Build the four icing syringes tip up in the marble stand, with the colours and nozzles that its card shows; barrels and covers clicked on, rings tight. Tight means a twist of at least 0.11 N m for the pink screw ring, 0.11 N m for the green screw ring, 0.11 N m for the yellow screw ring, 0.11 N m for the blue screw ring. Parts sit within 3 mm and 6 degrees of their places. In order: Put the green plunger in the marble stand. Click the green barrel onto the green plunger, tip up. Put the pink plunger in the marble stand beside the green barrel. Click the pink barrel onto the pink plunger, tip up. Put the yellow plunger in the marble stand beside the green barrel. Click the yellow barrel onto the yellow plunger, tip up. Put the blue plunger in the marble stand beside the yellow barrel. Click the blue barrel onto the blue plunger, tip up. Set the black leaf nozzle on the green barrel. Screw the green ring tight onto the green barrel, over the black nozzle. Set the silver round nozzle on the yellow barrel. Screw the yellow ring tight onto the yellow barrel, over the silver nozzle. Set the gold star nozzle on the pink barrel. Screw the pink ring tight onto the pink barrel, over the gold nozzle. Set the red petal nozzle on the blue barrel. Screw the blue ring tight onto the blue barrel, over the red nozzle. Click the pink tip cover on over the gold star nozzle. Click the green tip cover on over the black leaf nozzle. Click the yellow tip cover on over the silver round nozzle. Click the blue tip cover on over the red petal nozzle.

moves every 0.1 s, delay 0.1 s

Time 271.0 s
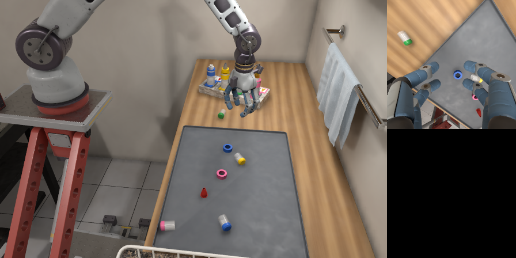C537 R539650477500600502569501428042t518471646i518529646m482529646r482471646e476518472

R483517450499468500500
R482517448499469500500
R482517446499470500500
R482519446499471500500
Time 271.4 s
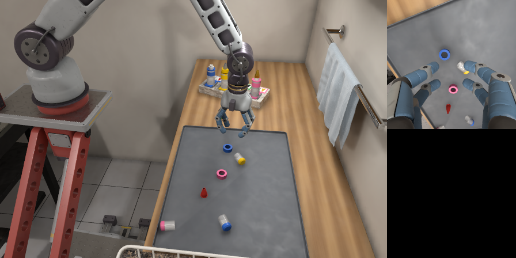C537 R532657455500600501594501465042t518471646i518529646m482529646r482471646e477519460

R482523446499472499500
R483527452499477499500
R486530462499482500500
R492526476499489500500
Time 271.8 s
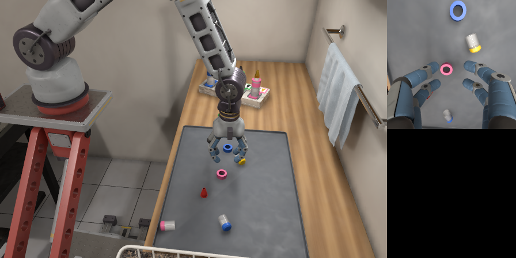C537 R525666434500600500600500503042t518471646i518529646m482529646r482471646e477523446

R497519488
R499510497500499500500
R500504500
hold
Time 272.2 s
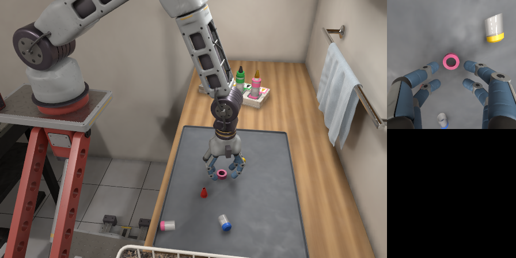C537 R523675427500600500599500514042t518471646i518529646m482529646r482471646e480529440

hold
R500500500
hold
R500504500
R500510500
R500513500
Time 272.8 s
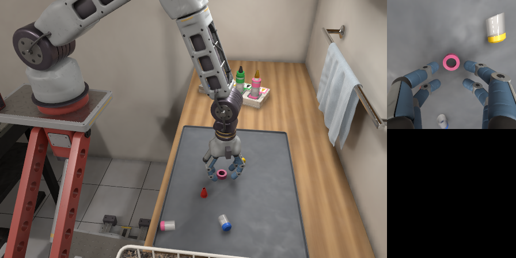C537 R523676427500600500599500514042t518471646i518529646m482529646r482471646e480530440

R500512500
R500509500
hold
hold
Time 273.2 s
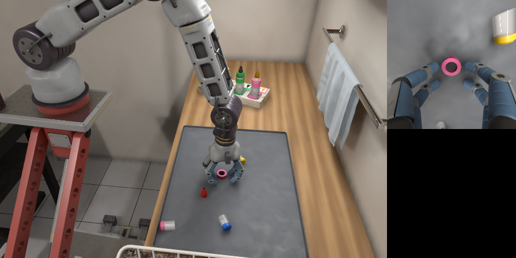C537 R523680427500600500599500514042t518471646i518529646m482529646r482471646e482534440

hold
R500500500500501500500
Rt500504500i500496500m500497500r500503500
Rm500496500r500504500
Rt500505500i500496500
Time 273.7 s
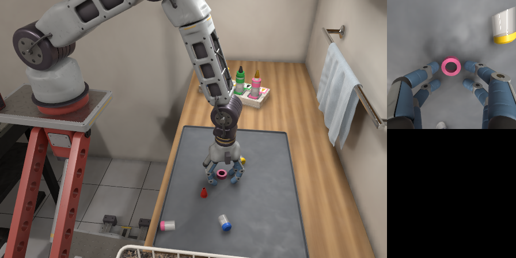C537 R523680427500600500599500513041t518472646i518529646m482528646r482471646e482534440

Rt500504500i500496500m500496500r500504500
Rt500504500i500496500m500496500r500504500
Rt500504500i500496500m500496500r500504500
Rt500499500i500501500m500496500r500504500
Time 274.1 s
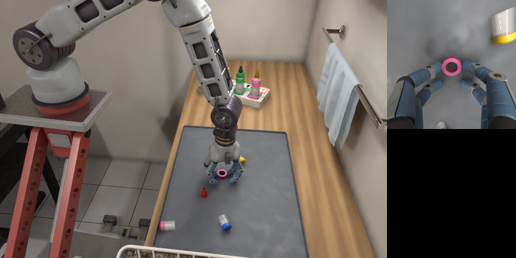C537 R523680427500600500599500513030t518478646i518524646m482523646r482476646e482534440

Rt500499500i500501500m500496500r500504500
Rm500496500r500504500
Rm500496500r500504500
Rm500496500r500504500
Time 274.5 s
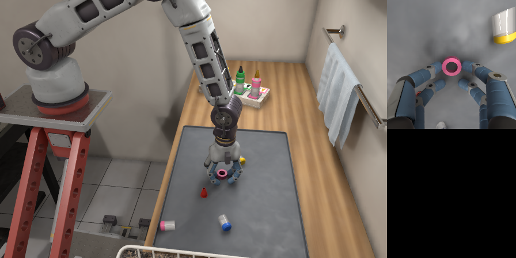C537 R523680427500600500599500513032t518477647i518525646m482519646r482481646e482534440

Rm500496500r500504500
Rm500496500r500504500
Rm500496500r500504500
Rm500496500r500504500
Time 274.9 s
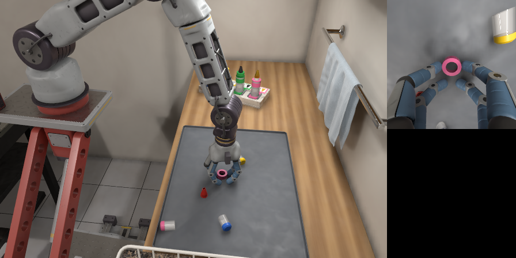C537 R523680427500600500599500513032t518477647i518525646m482514646r482486646e482534440

Rm500496500r500504500
Rm500496500r500504500
Rm500496500r500504500
Rm500496500r500504500
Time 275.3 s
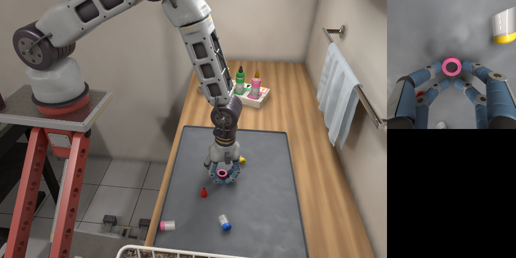C537 R523680427500600500599500513032t518477647i518525646m482510646r482490646e482534440

Rm500496500r500504500
Rt500503499i500496499m500497499r500503499
R500499500t500510497i500486496m500488494r500511494
R501495504500499500500t500503500i500497500m500497500r500503500
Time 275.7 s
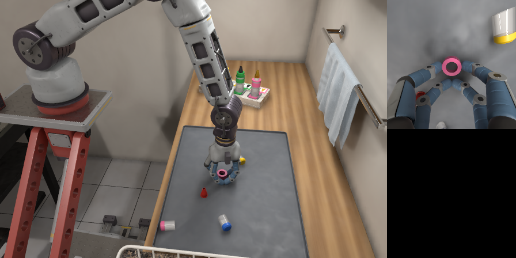C537 R523680427500600500599500513030t518478646i518524646m482507646r482493646e482534440

R504490510500496500500t500504499i500494498m500493497r500507497
R509484525500487500500t500510496i500485495m500484492r500515492
R514479539500477500500t500516494i500477491m500477487r500523487
R518477550500469500500r500522488
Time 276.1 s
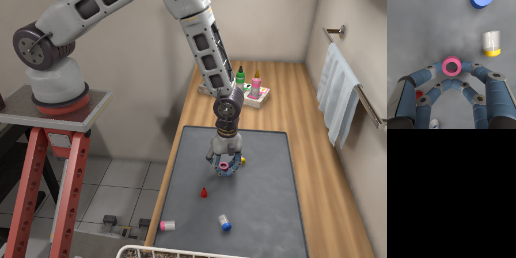C537 R525675434500600500597500525027t518480646i518522646m482505646r482495646e482531443

R519478553500464500500
R519479553500461500500
R518481550500460500500
R517482548501460500500
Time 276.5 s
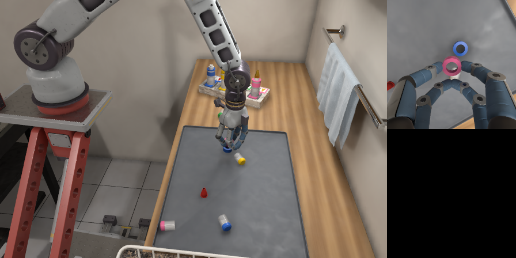C537 R533666456500600499571500570026t518480646i518522646m482505646r482495646e481525459

R516482546501461500500
R515483544500461500500
R516484544500460500500
R516484543500460501500
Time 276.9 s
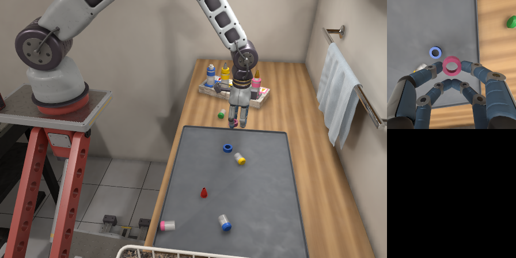C537 R540659475500600499521500598026t518480646i518522646m482505646r482495646e480523471

R515484542500460500500
R515484542501460500500
R515484543501461500500
R515484543500461500500
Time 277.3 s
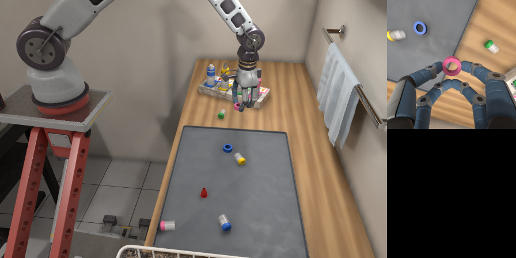C537 R546652493500600500464500593026t518480646i518522646m482505646r482495646e480523481

R515484544500460500500
R516483544500460500500
R516483546501460500500
R517482548501460500500
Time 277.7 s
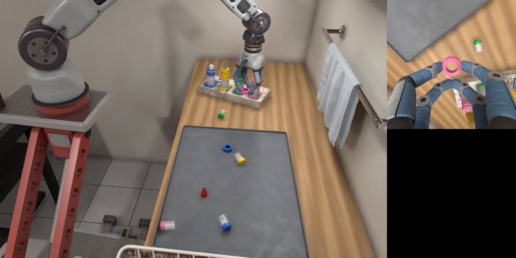C537 R552645511500600499419500559026t518480646i518522646m482505646r482495646e480526490

R518482550500460500500
R519481553500461499500
R519483555500463499500
R518492552501469500500
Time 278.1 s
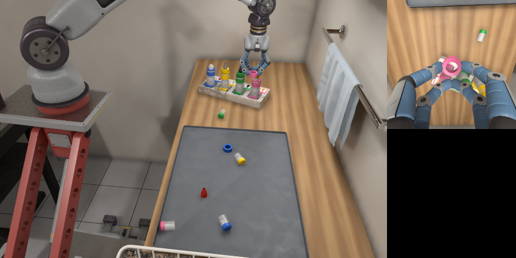C537 R560637532500600499400500506026t518480646i518522646m482505646r482495646e481533500

R516502545501477500500
R510510529500487500500
R504511513
R501508503
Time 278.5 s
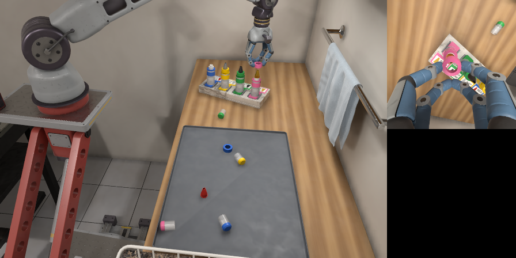C537 R565638548500600499403500478026t518480646i518522646m482505646r482495646e484547510

hold
hold
hold
R501505499501500499500
R501510500
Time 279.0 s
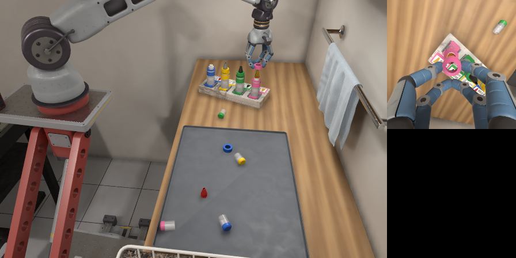C537 R565640549500600499402500478026t518480646i518522646m482505646r482495646e484548511

R501514500
R500516500
R500517500
R500517500
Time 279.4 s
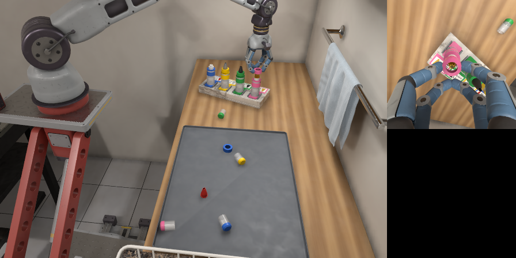C537 R566645549501600500403501478026t518480646i518522646m482505646r482495646e485550511

R500515500
R500511500500503500500
R503506500500520500500
R506502500500538500500
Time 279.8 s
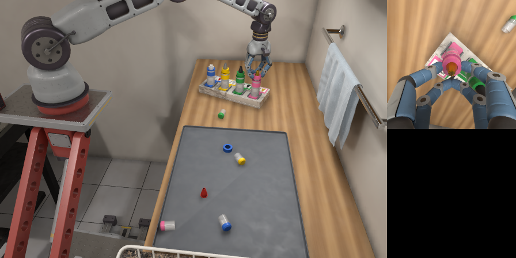C537 R566651549501600500402501482026t518480646i518522646m482505646r482495646e486554511

R508501498500551500500
R508501497500557500500
R508501495500560500500
R507501493500561500500
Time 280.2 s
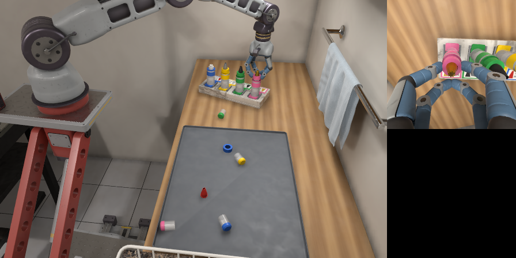C537 R569651548501600499415501553026t518480646i518522646m482505646r482495646e487557511

R505500492500560500500
R504500491500560500500
R502501490500560500500
R500501490500561500500
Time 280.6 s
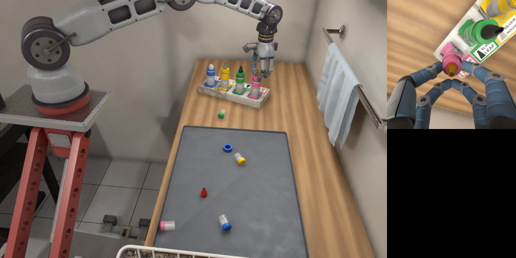C537 R571651545500600499486501599026t518480646i518522646m482505646r482495646e489559509

R497500491500561500500
R496500491500560500500
R494500492500560500500
R492501494500560501500
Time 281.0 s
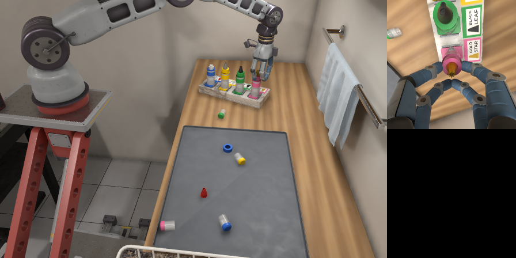C537 R570651541500600499566501575026t518480646i518522646m482505646r482495646e489556508

R491500496500561501500
R491501498500561500500
R491500500500560500500
R491500502500560500500
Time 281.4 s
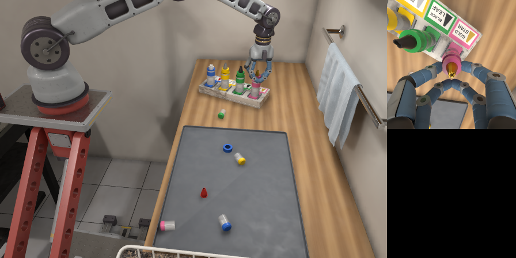C537 R566652540499600500600501497026t518480646i518522646m482505646r482495646e487551507

R491501504500561501500
R492500505500561501500
R494500507500560500500
R496501508499560500500
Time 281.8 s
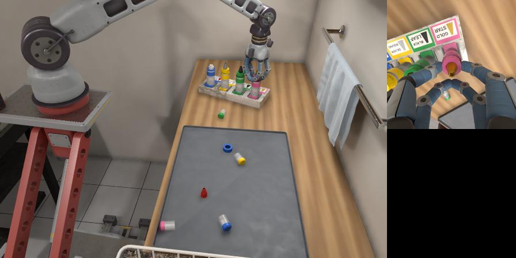C537 R563651542499600501562501422026t518480646i518522646m482505646r482495646e486548507

R498501509500560501500
R500500509500561501500
R501500509500561500500
R503501509500559500500
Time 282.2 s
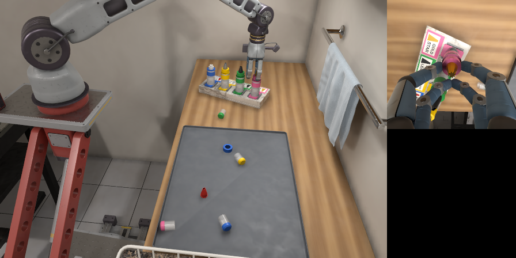C537 R562652545500600501481501402026t518480646i518522646m482505646r482495646e485548509

R505500507500554500500
R505500505500546501500
R503501503500528501500
hold
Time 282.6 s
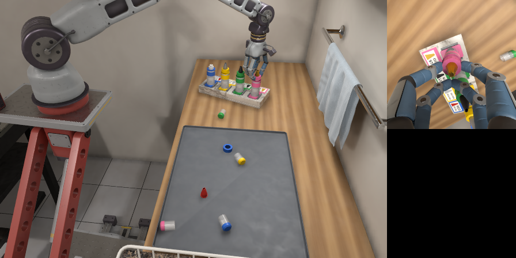C537 R564652548501600501421501439026t518480646i518522646m482505646r482495646e485551511

R500500500
hold
Rt500512496i500484495m500483492r500517492
Rt500504499i500494499m500494498r500506498
R500500500t500499500i500501500m500501500r500499500
R500499500
hold
Rt500499500i500501500m500500499r500500499
R500499499500497500500t500497500i500503500m500502500r500498500
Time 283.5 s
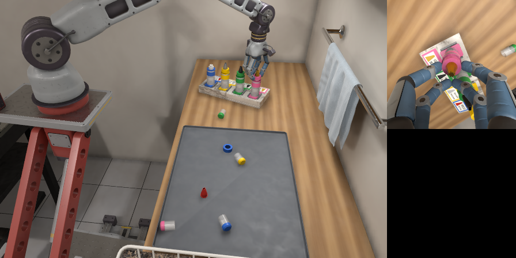C537 R564651548500600501419501441030t518478646i518524646m482507646r482493646e486551511

R500499497500481499500t500493500i500507500m500508500r500492500
R499499494500462499500m500512500r500487500
R499500493500448500500t500497500m500514500r500485500
R501500492500442500500i500501500m500512500
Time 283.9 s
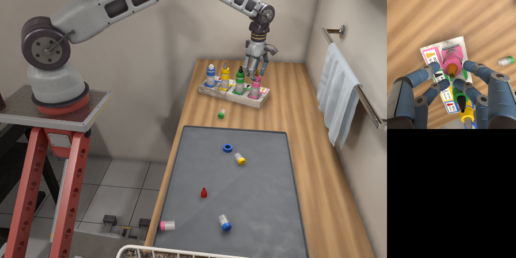C537 R564651547501600501438501422042t518472647i518529646m482513646r482486646e485550510

R503500494500440500500t500502500i500499500r500493500
R504500495500440500500t500503500i500498500
R504501496500440500500i500497500
R502500496500439499500i500497500
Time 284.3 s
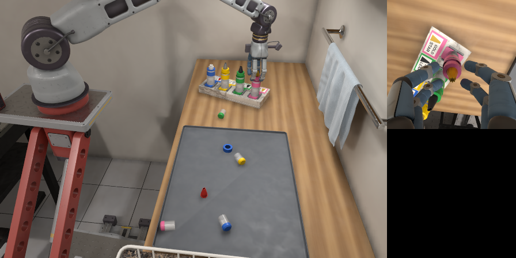C537 R565651544500600501517501401041t518473647i518530646m482525646r482475646e486551509

R502500498500439499500i500497500
R502500499500439500500
R503501499500440500500
R503499499501440500500
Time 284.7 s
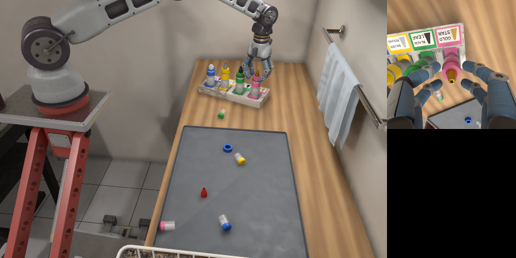C537 R566651543499600500587500450037t518474647i518527646m482525646r482475646e487552508

R503499499500439500500
R502500500500439500500
R502500502500439500500
R502501502500440500500
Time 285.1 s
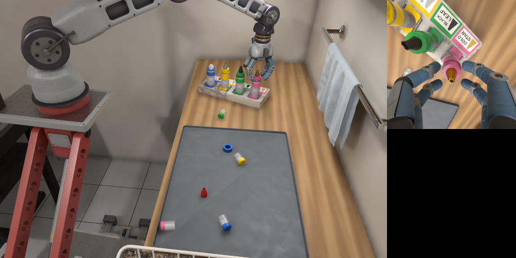C537 R567651543499600499594501534036t518474647i518526646m482525646r482475646e487553508

R502501502500440500500
R502500502500440500500
R501500503501439500500
R500500503501439500500
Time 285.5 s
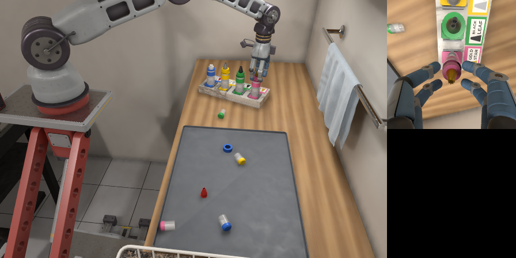C537 R568651544500600499535501594036t518474647i518526646m482525646r482475646e488555509

R500500503500439499500
R499500503500440499500
R498500502500440500500
R498500502500439500500
